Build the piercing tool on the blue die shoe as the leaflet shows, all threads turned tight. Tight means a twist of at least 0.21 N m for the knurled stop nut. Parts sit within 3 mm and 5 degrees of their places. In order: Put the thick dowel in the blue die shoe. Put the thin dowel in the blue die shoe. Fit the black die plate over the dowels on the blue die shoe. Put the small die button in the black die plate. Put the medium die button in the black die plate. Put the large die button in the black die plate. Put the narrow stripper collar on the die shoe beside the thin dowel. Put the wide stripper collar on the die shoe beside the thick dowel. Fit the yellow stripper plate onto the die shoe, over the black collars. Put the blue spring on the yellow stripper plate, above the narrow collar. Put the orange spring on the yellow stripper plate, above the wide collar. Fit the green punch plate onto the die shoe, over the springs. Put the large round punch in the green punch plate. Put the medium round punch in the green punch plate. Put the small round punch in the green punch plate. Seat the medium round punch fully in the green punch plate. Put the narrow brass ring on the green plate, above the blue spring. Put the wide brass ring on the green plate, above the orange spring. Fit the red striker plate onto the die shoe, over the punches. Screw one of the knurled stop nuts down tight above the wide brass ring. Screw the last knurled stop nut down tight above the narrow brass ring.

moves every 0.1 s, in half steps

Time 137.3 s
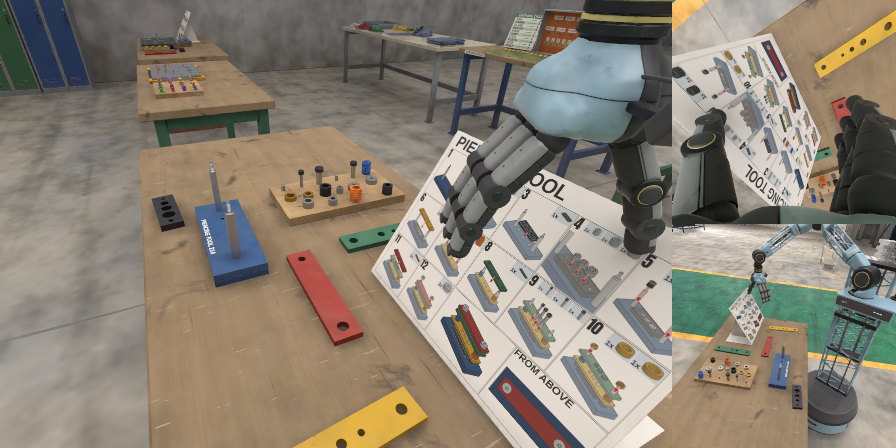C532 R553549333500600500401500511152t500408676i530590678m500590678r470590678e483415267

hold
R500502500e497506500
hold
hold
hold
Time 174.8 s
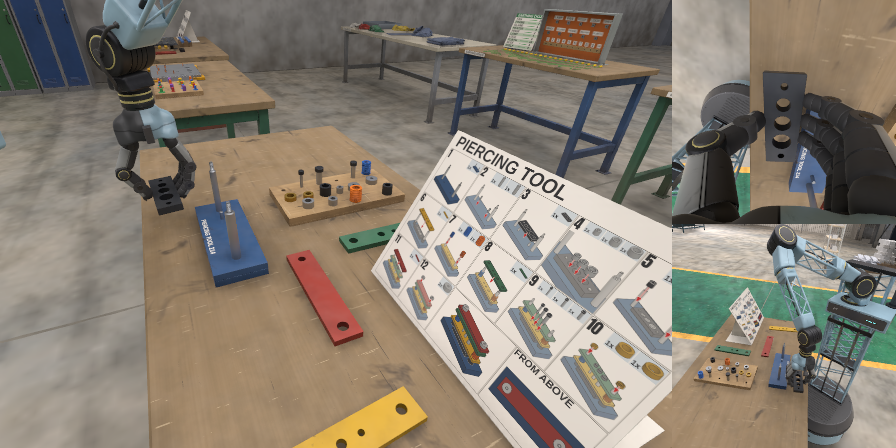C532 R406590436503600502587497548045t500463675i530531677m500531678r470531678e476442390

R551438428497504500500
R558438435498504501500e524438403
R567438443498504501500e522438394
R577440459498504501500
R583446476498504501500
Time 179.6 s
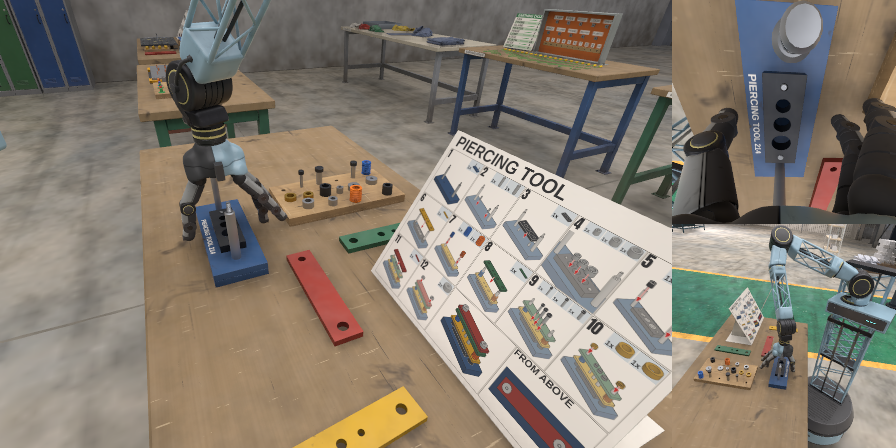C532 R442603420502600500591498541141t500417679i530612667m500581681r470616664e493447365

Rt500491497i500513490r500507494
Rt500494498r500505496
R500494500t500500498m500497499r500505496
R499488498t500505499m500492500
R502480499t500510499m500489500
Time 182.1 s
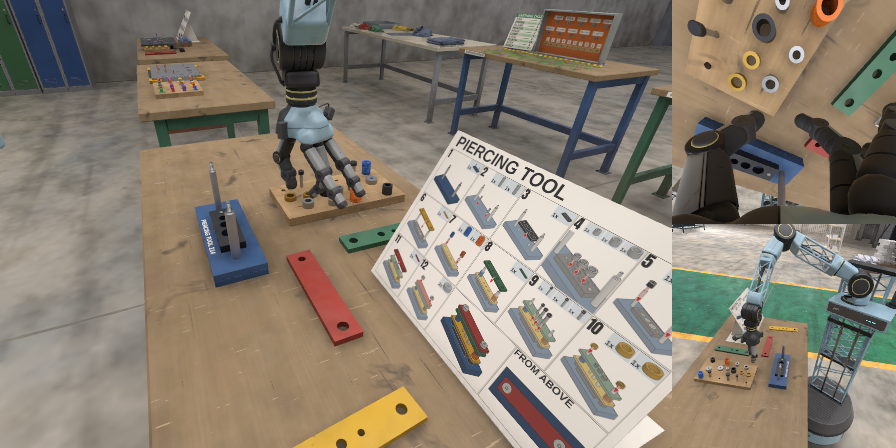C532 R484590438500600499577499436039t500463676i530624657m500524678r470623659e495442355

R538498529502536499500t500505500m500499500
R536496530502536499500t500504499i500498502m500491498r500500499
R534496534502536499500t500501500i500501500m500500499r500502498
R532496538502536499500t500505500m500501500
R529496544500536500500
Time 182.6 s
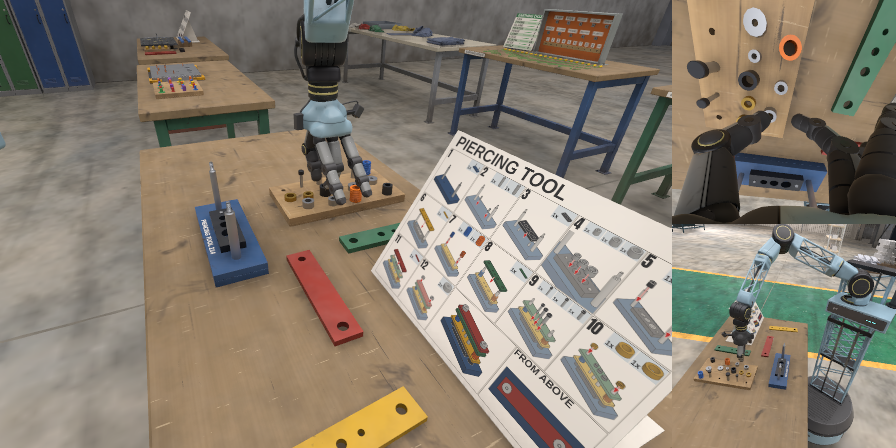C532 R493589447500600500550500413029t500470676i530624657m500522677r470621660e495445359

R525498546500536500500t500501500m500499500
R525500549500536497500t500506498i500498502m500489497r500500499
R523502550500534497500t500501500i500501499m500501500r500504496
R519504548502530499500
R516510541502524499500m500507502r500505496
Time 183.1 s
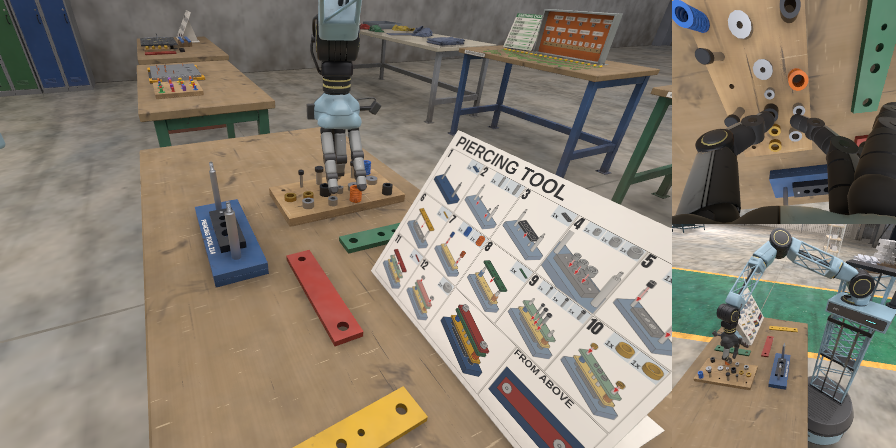C532 R500589460499600500519500402023t500474675i530623658m500520677r470621661e493450369

R514516532502520499500i500502498r500505496
R512520526502514499500
R508524517502508499500r500501499
R502524509r500501499
R500520503
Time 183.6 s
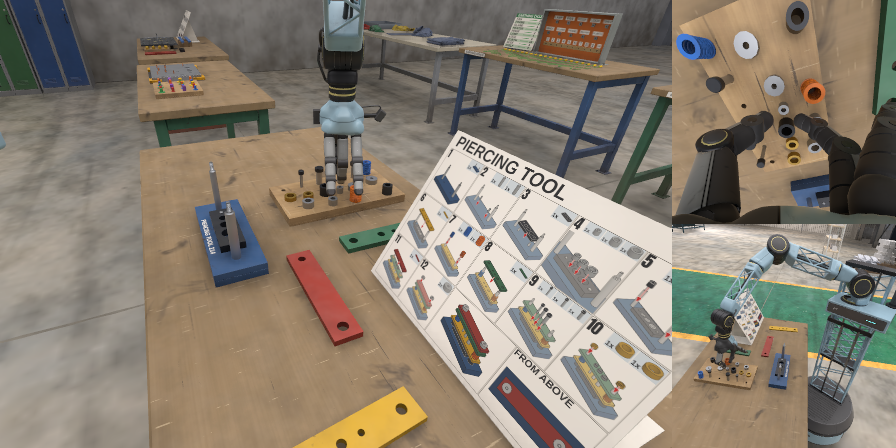C532 R503595466500600500507500400027t500473676i530623659m500524678r470623658e492457374

R500514500i500503497
R502510499
R500506500
hold
hold
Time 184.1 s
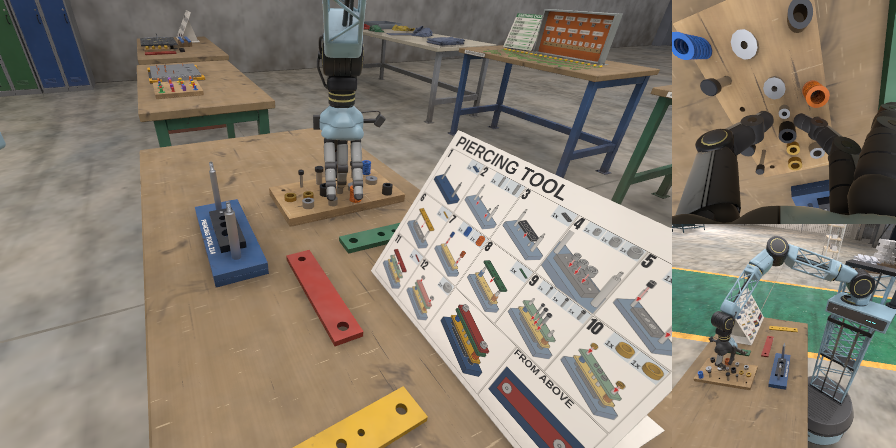C532 R503598467500600500508500400027t500473676i530622659m500524678r470623658e492458375

hold
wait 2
R500512497
R500524497
R499526498
R500518500
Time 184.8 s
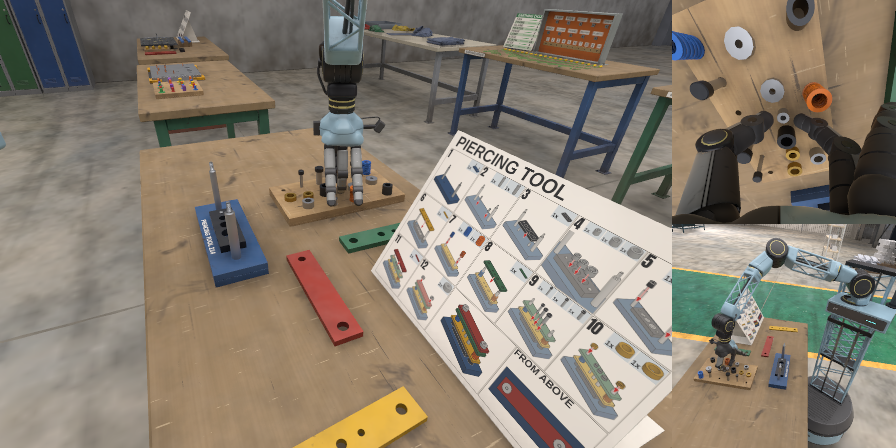C532 R503602466500600500508500400027t500473676i530622659m500524678r470623658e492461376

hold
hold
hold
Rt500503500i500502498m500496500
Rt500505500m500495500
Rm500495500
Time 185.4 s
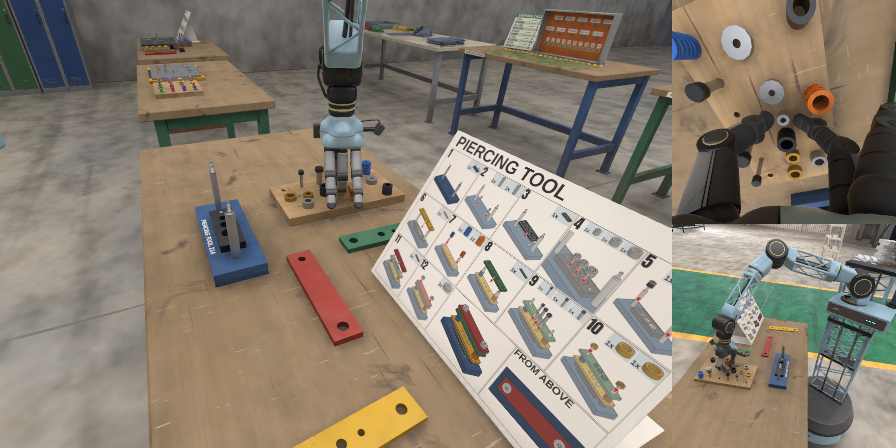C532 R503603466500600500508500400023t500475676i530622660m500521678r470623658e492461376

Rt500505500m500495500
Rt500505500m500495500
Rm500495500
Rt500499500m500498500
R500502500497500500500t500502499m500495498r500501499
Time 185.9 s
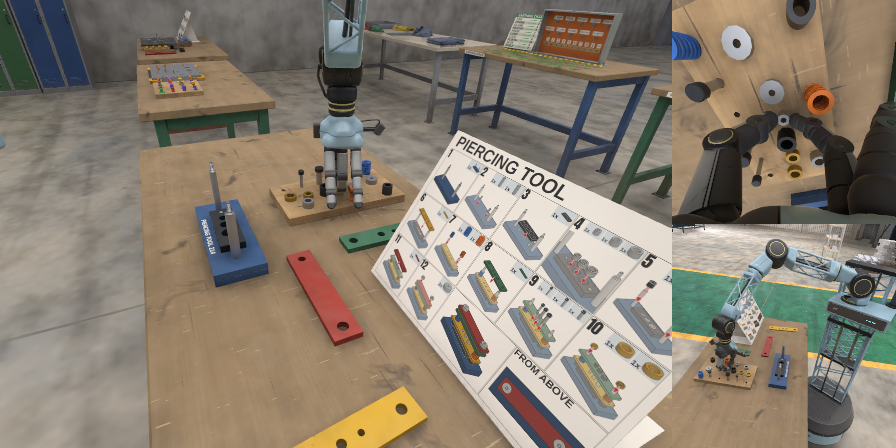C532 R503603466500600500508500400014t500480676i530621660m500517679r470623658e492461376

Rt500505498i500499500m500491496r500498502
R498500501500500500500t500508497i500495504m500488495r500493506
R499494498i500492506m500489496r500491507
R499482498i500494505r500490507
R496468495500498500500i500496503r500492506
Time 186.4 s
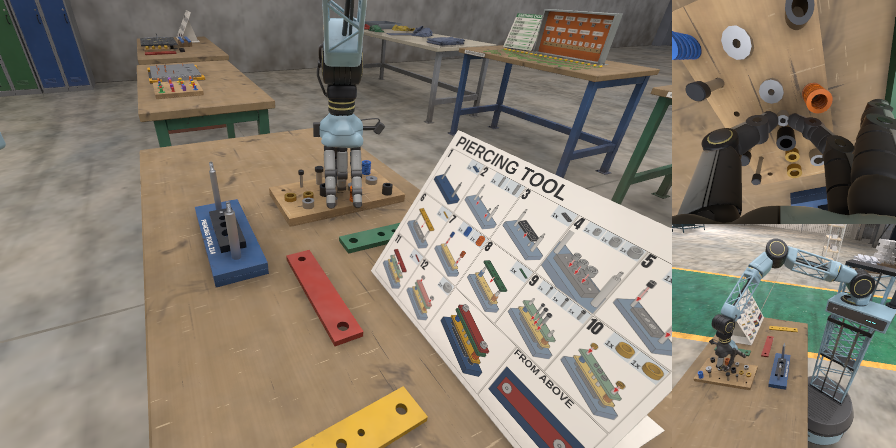C532 R503601466500600500508500400012t500480675i530610669m500515678r470614666e492460376

R491458485500490500500i500498501r500492505
R483456465500480500500r500492505
R472464444500470500500r500496503
R459474428498458501500i500496502r500495503
R446484418498448501500i500495503
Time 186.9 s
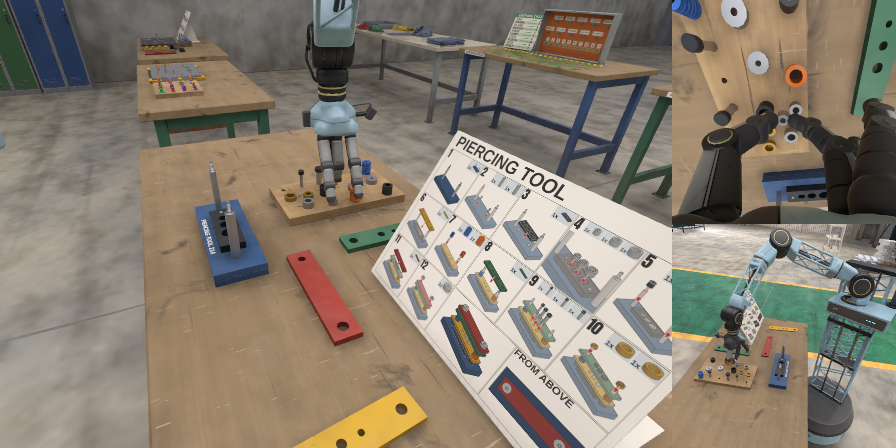C532 R496592454501600500530500405012t500480675i530607670m500515678r470607671e493448366

R436490420498440501500i500494503r500501499
R427492432500438503500i500495503
R420492445500438503500
R415494452498438501500i500496502
R409494461498438501500e495484494
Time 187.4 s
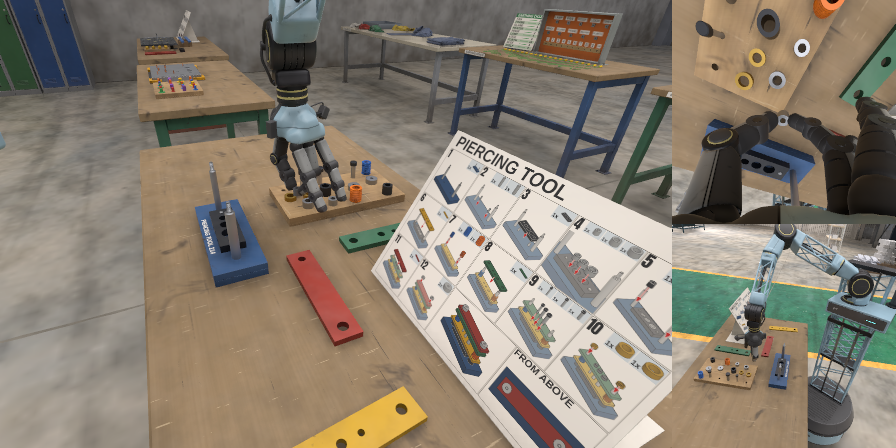C532 R476589437501600501578500438012t500480675i530601674m500515678r470602674e493438356

R404494468498438501500e494488499
R404494471498440501500
R402496472498444501500t500508497i500498501
R405502475498450501500
R416510476498460501500
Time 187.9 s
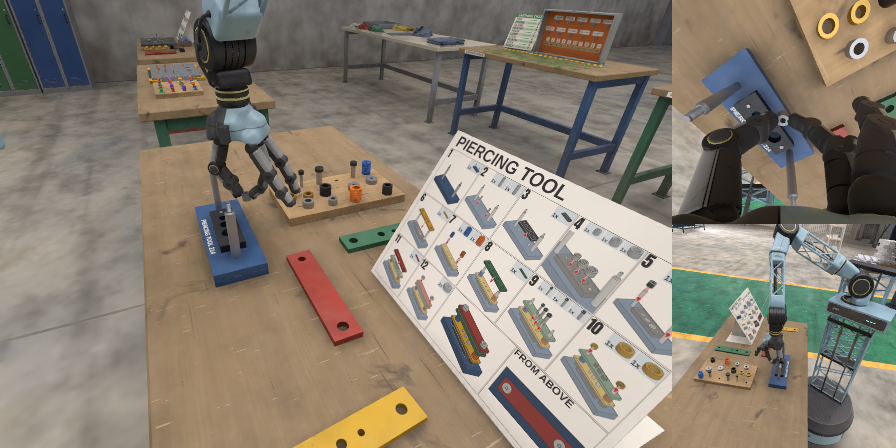C532 R450588428501600501599499488012t500480675i530597676m500515678r470603674e490434361

R435518482498470501500e496516528
R456528489500482503500e503526523
R475530494500492503500e503528520
R490524497
R499514498
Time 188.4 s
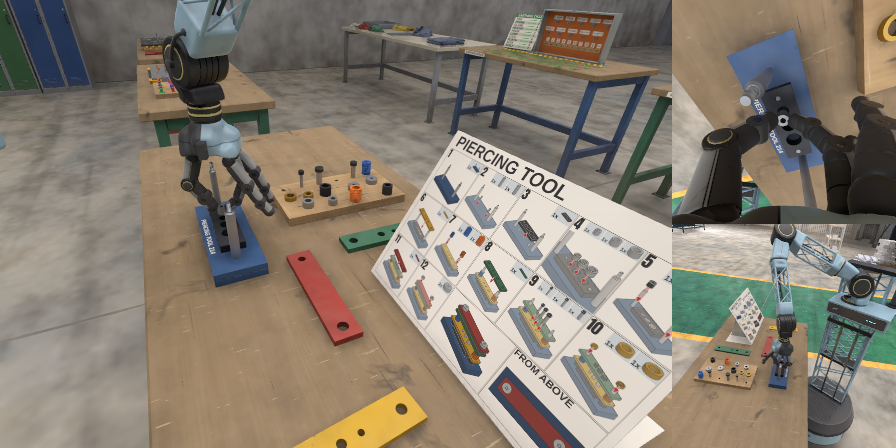C532 R439595426500600500600500504012t500480675i530597676m500515678r470603674e489439367

hold
R500500500
hold
hold
hold
R500500500
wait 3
R500502500503498500500
R502506499508498501500
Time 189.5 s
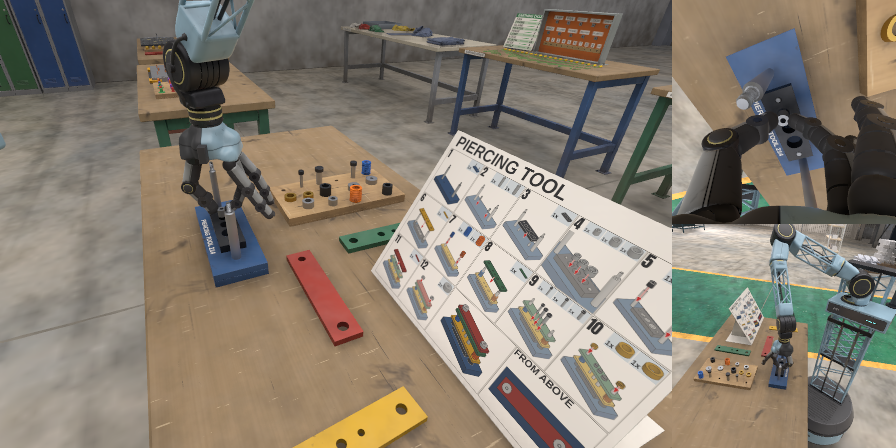C532 R439596426500600502600500505012t500480675i530597676m500515678r470603674e490440367

R503506498512500503500
R502504499511502501500
R499504498506500501500
R499504498503500500500
hold
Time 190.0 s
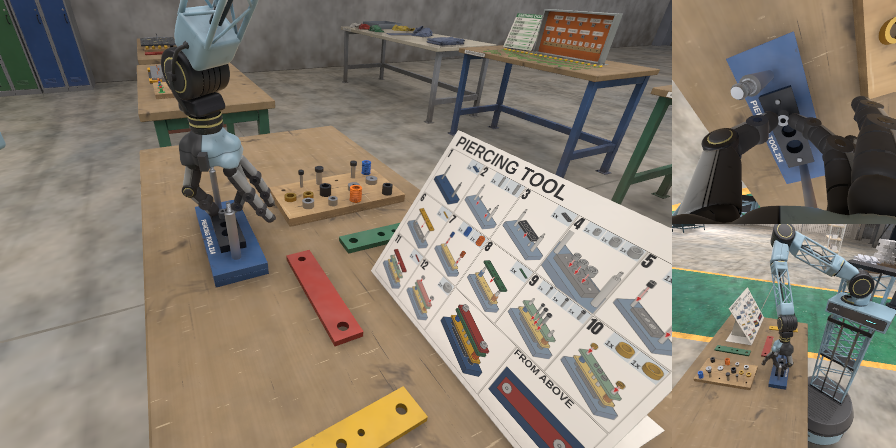C532 R440597425498600508600501504012t500480675i530597676m500515678r470603674e492441363

R500500497
R500500497
R499502498497500500500
R500502500493500500500
R500502503490500500500
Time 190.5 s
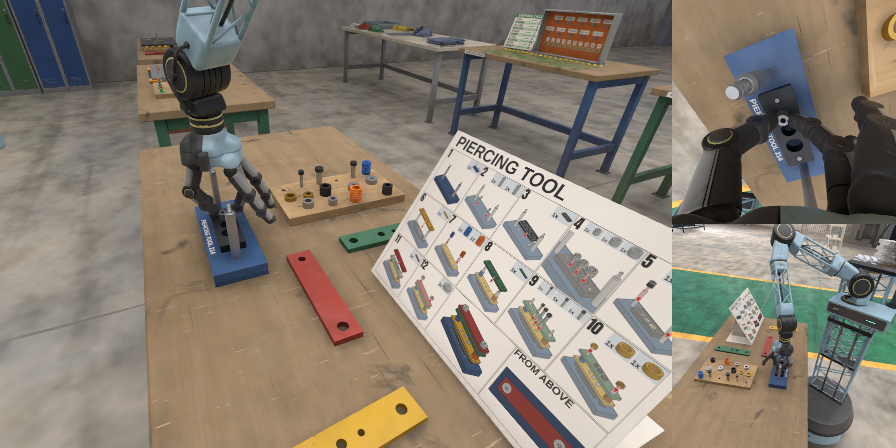C532 R440598425498600505600502504012t500480675i530597676m500515678r470603674e491441364

R500500503490500500500
R500500503492500499500
R500502503494500499500
hold
hold
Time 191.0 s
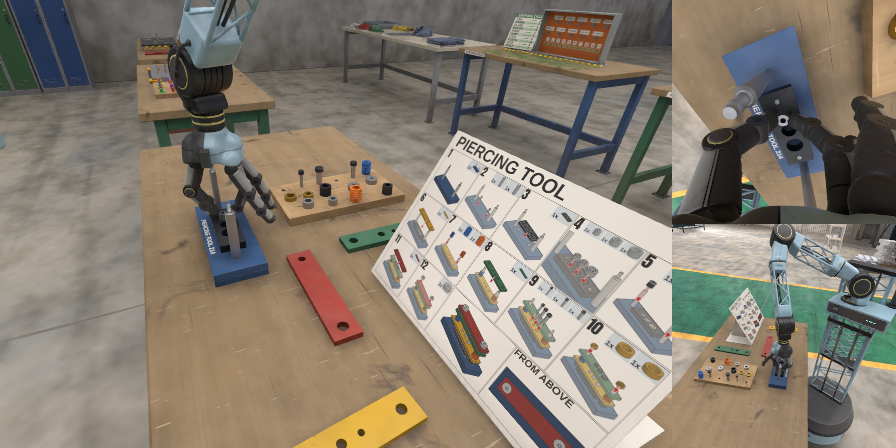C532 R440598425499600500600501504012t500480675i530597676m500515678r470603674e490442368

hold
R500500500500496500500t500504499m500495498r500503498
R500500500500494500500t500499500m500499500r500501500
R500498500500498500500m500501500
R500498500500504500500t500499500
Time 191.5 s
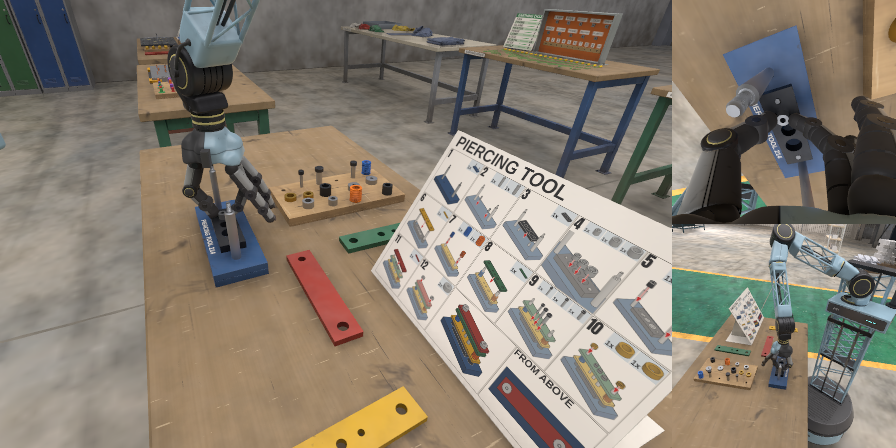C532 R440598425499600500600501506015t500479676i530597676m500516678r470602674e490441368

R500498500t500499500m500501500
R500494500t500498500i500504498m500503500r500502499
R500490500t500494500i500515491m500507500r500512492
R500488500t500492500i500517490m500509500r500516489
R503480500t500494500i500516490r500512492
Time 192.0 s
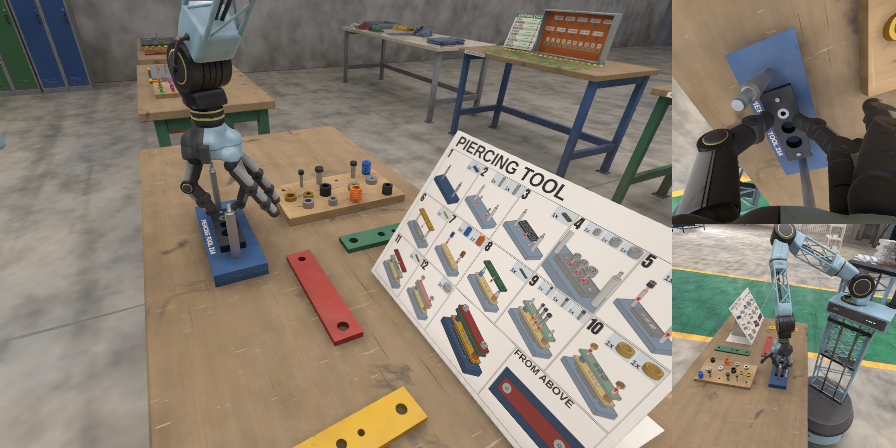C532 R440596425499600500600501505027t500473676i530610668m500523678r470614666e489440367

R508470504t500497500i500515489m500505500
R526464510500504500500i500511491r500506495e499476476
R546466520500508500500i500508493r500508493e504486472
R569476530500510500500e511496469
R584486536500514500500e515508473
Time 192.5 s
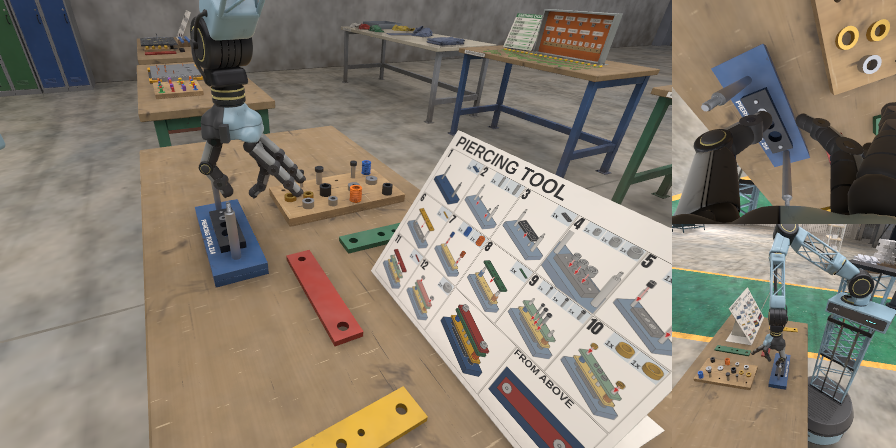C532 R452588431499600500600501498032t500472676i530624658m500526678r470623658e490435361

R592492540500516500500i500501499e516516478
R596496542499518498500e516522485
R599500543500520497500
R599504543502520499500
R597510541502518499500
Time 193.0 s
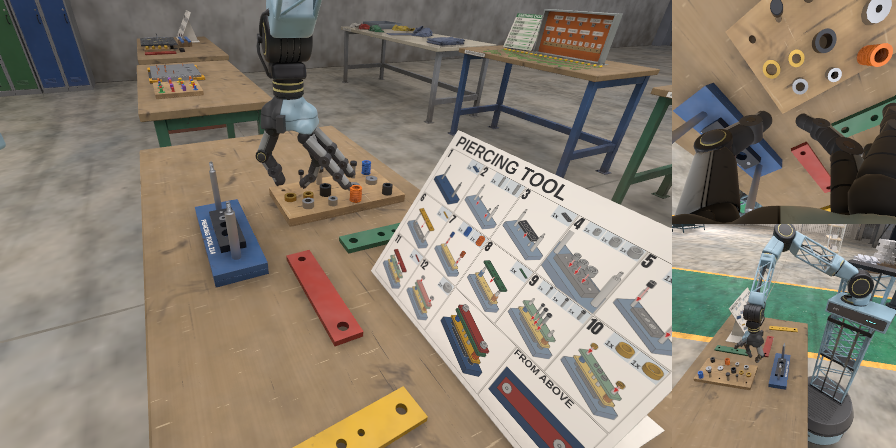C532 R478587443499600500598501481032t500472676i530624657m500527678r470624657e494442357

R595512541500516497500
R584518536500514497500
R570524532500512497500
R550530522500508497500
R530534512
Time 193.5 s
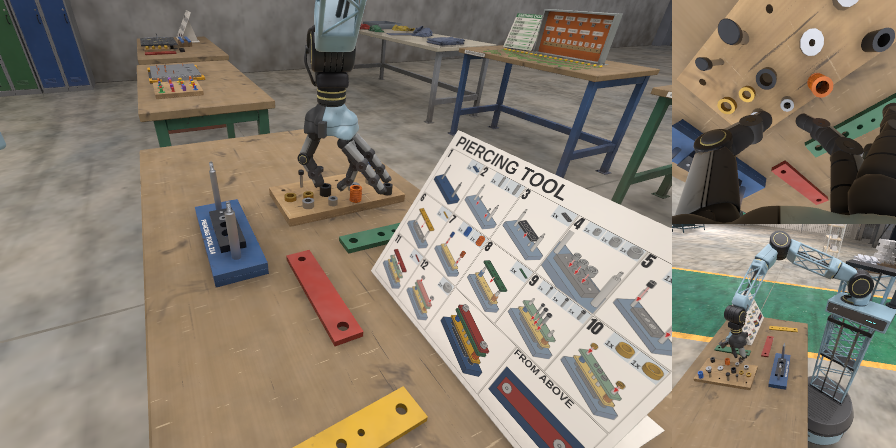C532 R497594451499600499595500470032t500472676i530624657m500527678r470624657e497453359

R512528506
R502518503
R500508500
R499504498
hold
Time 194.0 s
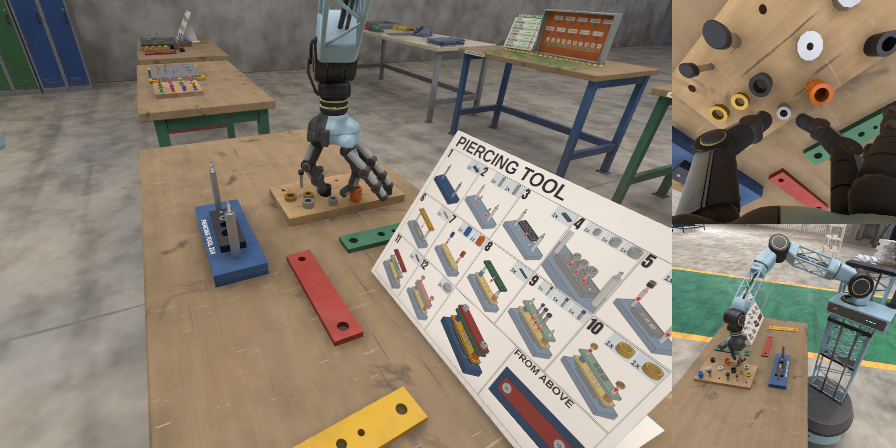C532 R498598451500600500595500470032t500472676i530624657m500527678r470624657e498457361

hold
hold
R500512500
R500526500
R500528500
R500518500502500499500
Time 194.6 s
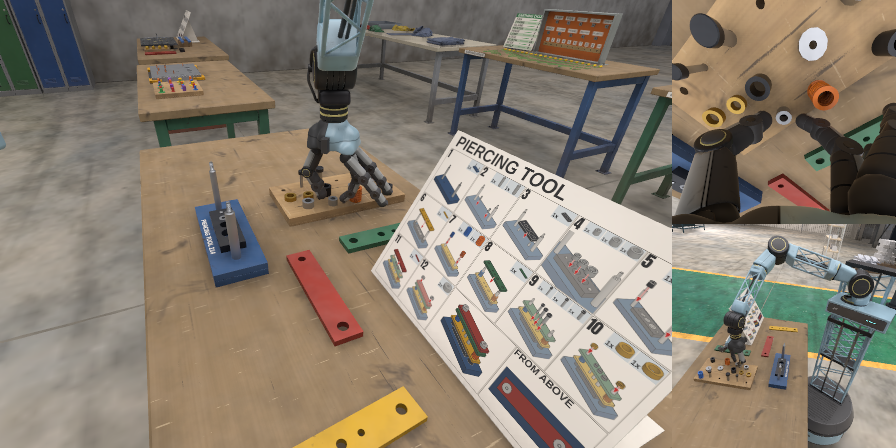C532 R498602451500600499595500470032t500472676i530624657m500527678r470624657e498460362

R500508500
hold
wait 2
Rt500501500m500498500
Rt500505500m500495500
hold
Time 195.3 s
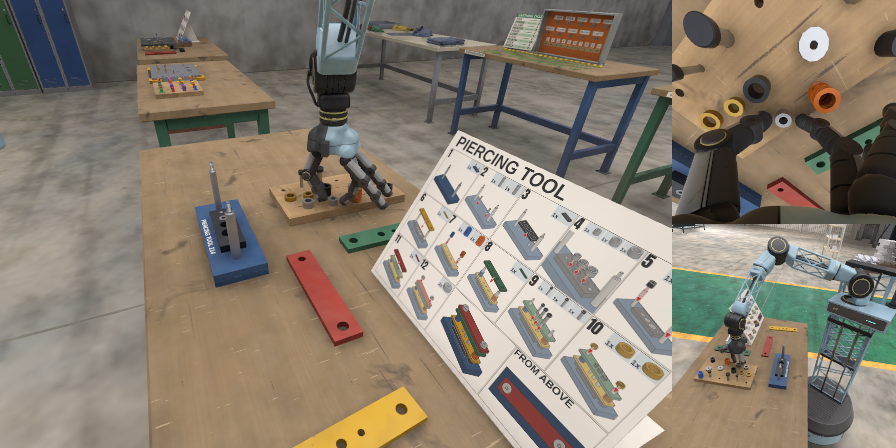C532 R498603451501600500595500470029t500472676i530624657m500525678r470624657e498460362

Rm500495500
Rt500505500m500495500
Rt500505500m500495500
Rm500495500
Rt500501499i500500501m500496498r500499501
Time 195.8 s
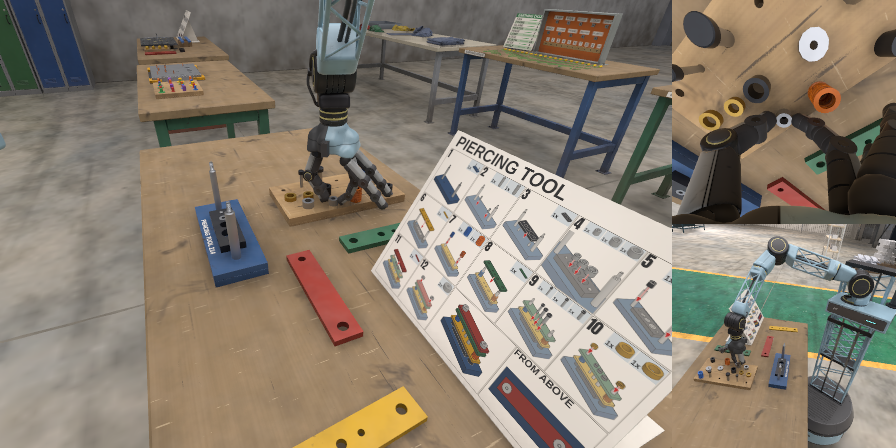C532 R498603451501600500595500470019t500478676i530624657m500520679r470624657e498460362

Rt500504498i500495504m500492496r500495505
Rt500506497i500493506m500488495r500493506
R499498498t500507497i500492506r500493506
R499488498t500508498i500492506r500492506
R497476500t500507498i500492506r500492506
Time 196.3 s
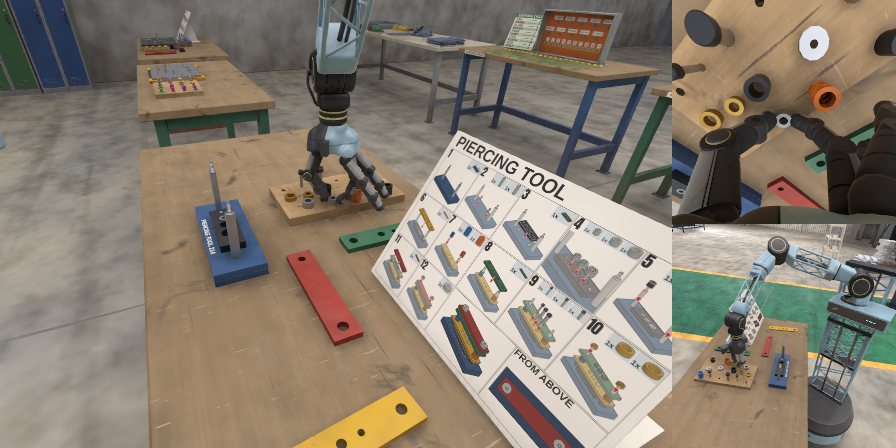C532 R498602451500600500595500470017t500478675i530616664m500518677r470617664e498459362

R492464496500498500500i500492505r500492506
R481456489500492500500i500492505r500492505
R460454478500486500500i500492505r500492505
R443458468500480500500i500492505
R427468461498472501500i500492505r500494503
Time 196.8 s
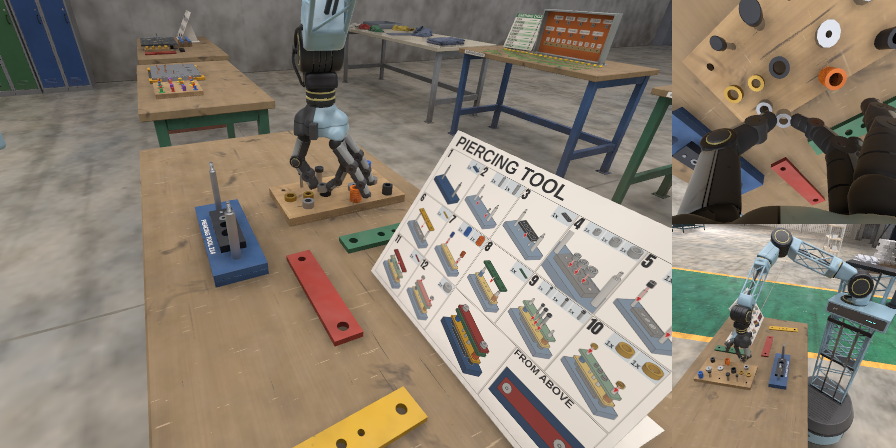C532 R490591447501600501598499480017t500478676i530604671m500518677r470605672e497448357

R418478452498468501500i500491504
R415486452500466503500i500493503r500495502
R415490452500464503500i500495502r500495502
R415496452498464501500
R416500454498466501500r500496502e493484500
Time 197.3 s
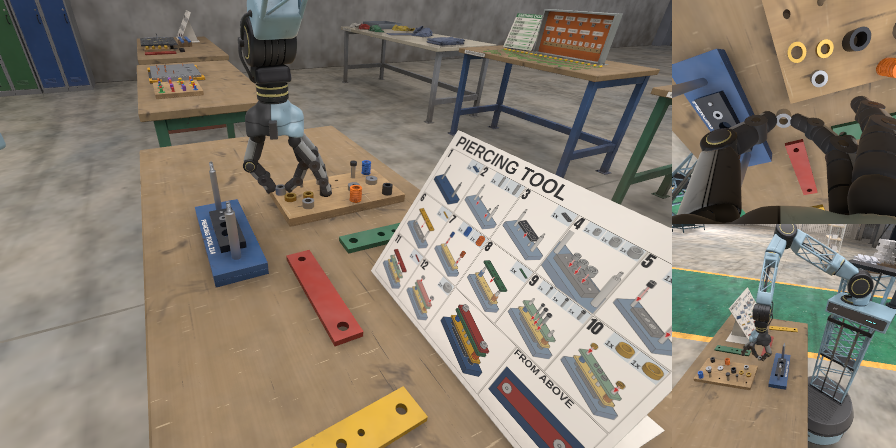C532 R467587434501600501599499513017t500478676i530595676m500518677r470597675e494438354

R413502453497466502500e494490502
R415506452498468501500e492490509
R423512456498474501500
R436516463498482501500
R455524474498488501500
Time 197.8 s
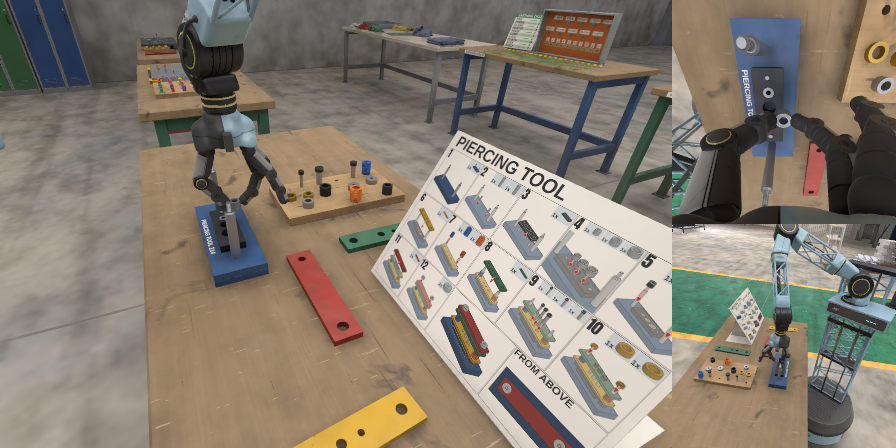C532 R446590421500600500592499538017t500478676i530595676m500518677r470595676e491436357

R471530485498492501500
R487526493
R496518498
R499508498
R500502500
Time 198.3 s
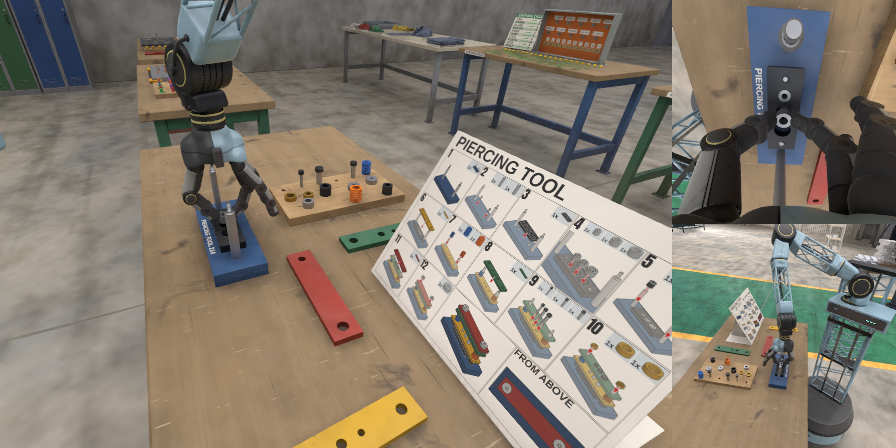C532 R442596419500600500591500542017t500478676i530595676m500518677r470595676e492440361

hold
hold
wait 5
R499502498504500502500
R499506498509500505500e518514471
R500510497513500507500
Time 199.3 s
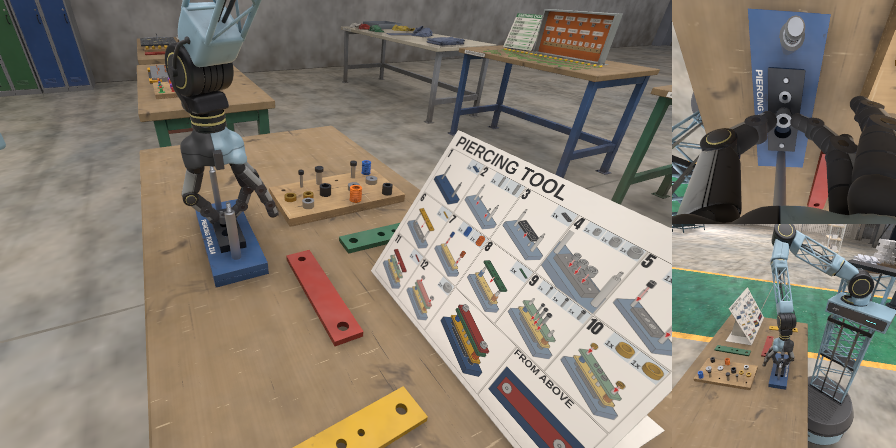C532 R442596419498600503591501542017t500478676i530595676m500518677r470595676e494441358

R502508496510500507500
R500506497506500505500
hold
hold
R500500497
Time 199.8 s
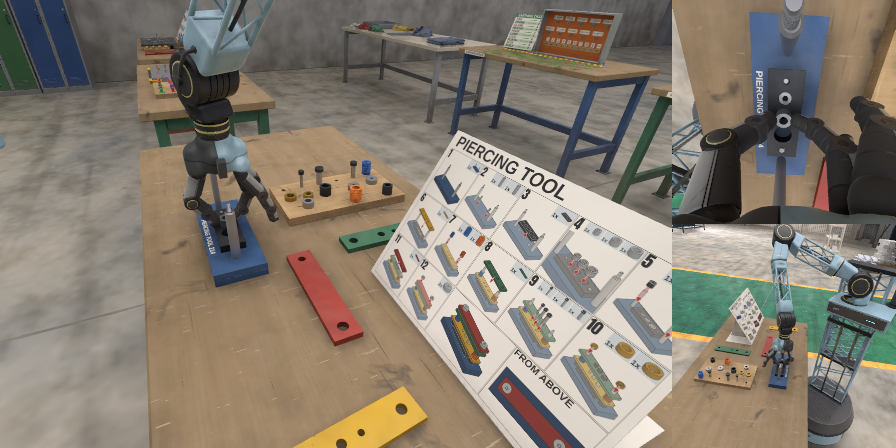C532 R442598419494600508591502542017t500478676i530595676m500518677r470595676e496443354

R500502497
R500502497499500498500
R502500499495500496500
R500500503492500496500
R498502504491500495500
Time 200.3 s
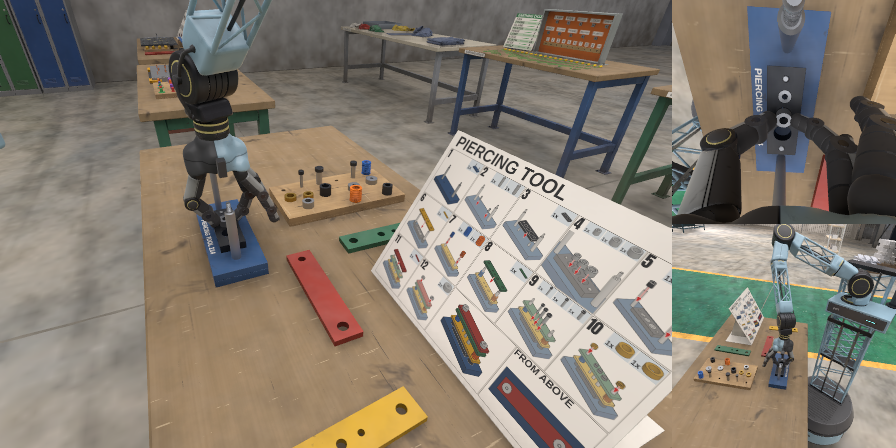C532 R442598419496600505591501542017t500478676i530595676m500518677r470595676e495443356

R498502504492500496500
R500502503493500498500
hold
R500502500
hold
hold
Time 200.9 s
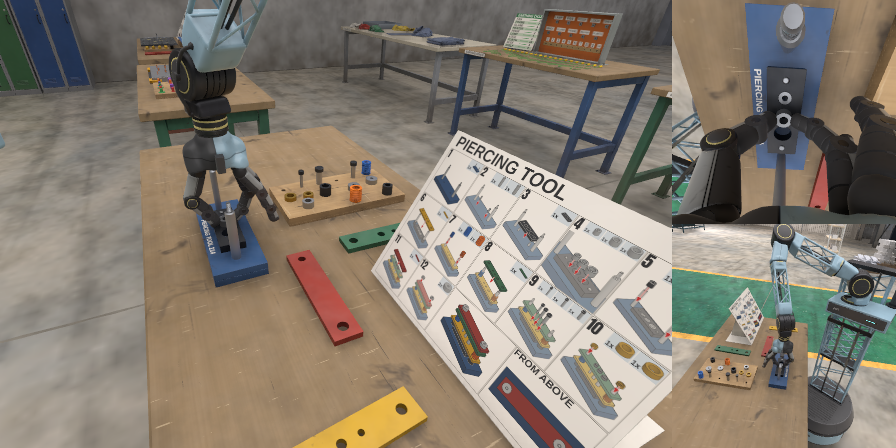C532 R442598419498600500591502541017t500478675i530595676m500518677r470595676e493443361

R500502500502496499500t500504498m500494498
Rt500501500m500499500
Rt500499500m500501500
R499500498500504500500
R499498498t500499500m500501500
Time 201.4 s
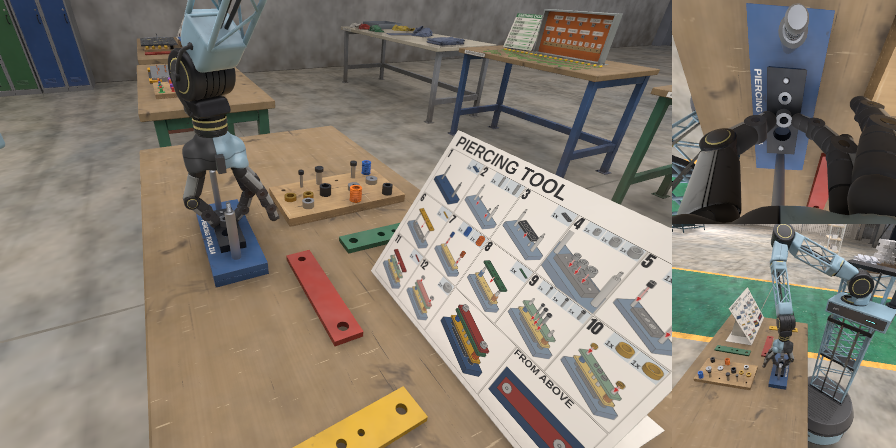C532 R442598419498600501591501542020t500477675i530595676m500520678r470595676e493442360

R500496500t500498500m500501500
R500492500t500495500i500507497m500504500r500507497
R500488500t500492500i500516491m500508500r500517491
R501478502i500517491r500520488
R506468505i500516490r500520486
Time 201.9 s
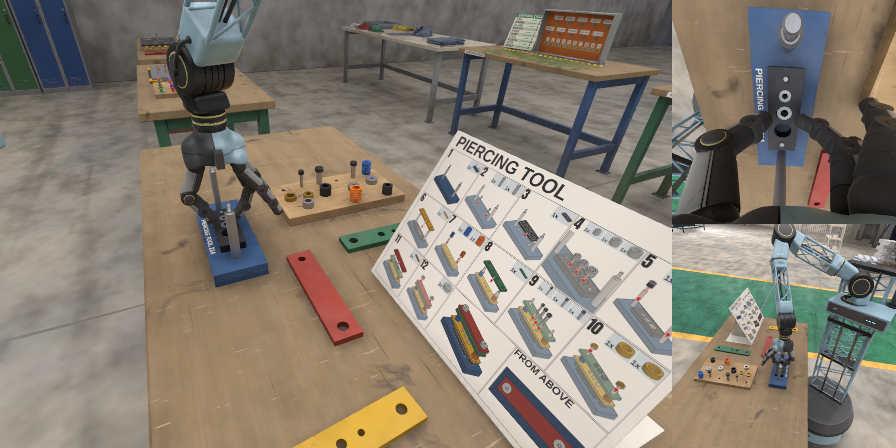C532 R442595419498600501591501541032t500471676i530607670m500526678r470609669e493440360

R522464516500494500500i500514490m500503500e495476481
R539466528500488500500i500512491r500510492e499484478
R559474540500482500500i500509493e504496482
R572482553499478498500e510510487
R581494556499474498500
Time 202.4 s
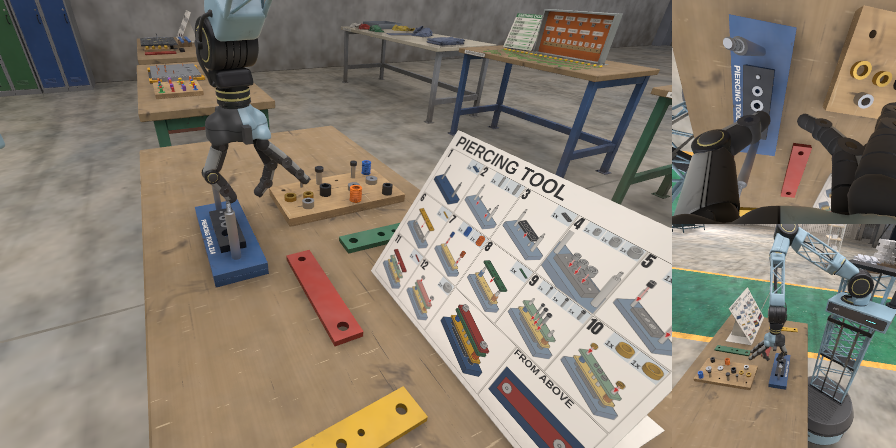C532 R455587428499600500585501553037t500469676i530624658m500529678r470624658e493437355

R585502561500470500500r500501499
R585506561500470500500
R582510558500472497500
R573518552500476497500
R561524544502480499500
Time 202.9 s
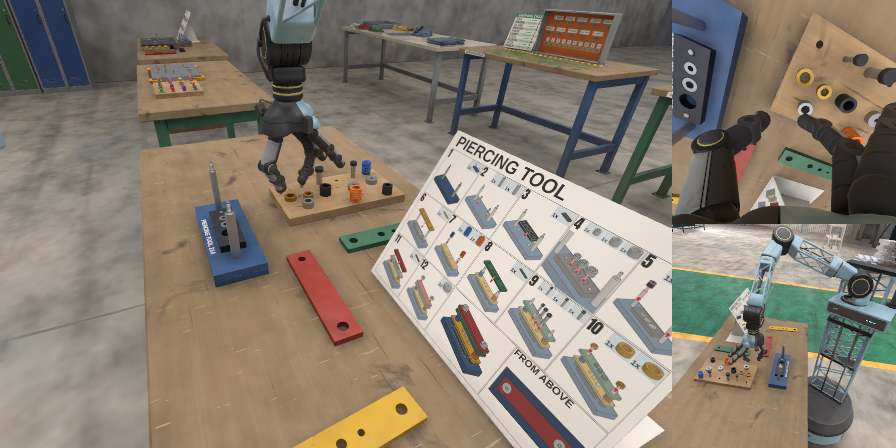C532 R477589444499600499568501573037t500469676i530624657m500529678r470624657e497448356

R543530530502488499500
R525534519502494496500
R509530508
R501520502
R499510498
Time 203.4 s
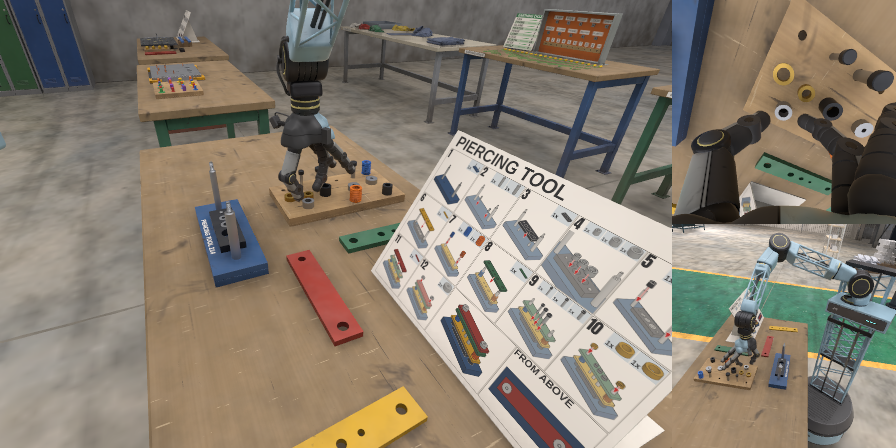C532 R484597449500600500563500577037t500469676i530624657m500529678r470625657e498456359

R499502498500500500500
hold
R500500500
hold
hold
hold
